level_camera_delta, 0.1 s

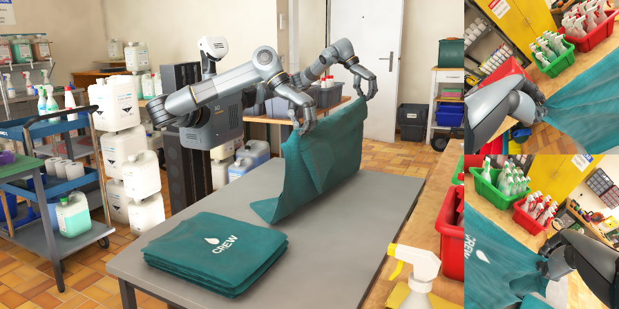R 183 265 1069, -1 100 0, 83 0 -56, 1, tips 18 43 121, 25 60 124, 6 61 124, -13 56 121. L 521 266 1561, -1 100 0, -82 -1 57, 1, tips 17 -43 121, 25 -60 124, 6 -61 124, -13 -55 121. Base. Camera 597, -2 29 96, 100 6 0

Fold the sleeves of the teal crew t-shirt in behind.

R498475501500500500499t503525487i499484494m500491496r500500500 L499475501500500500499t504475487i499518493m500510496r500500500
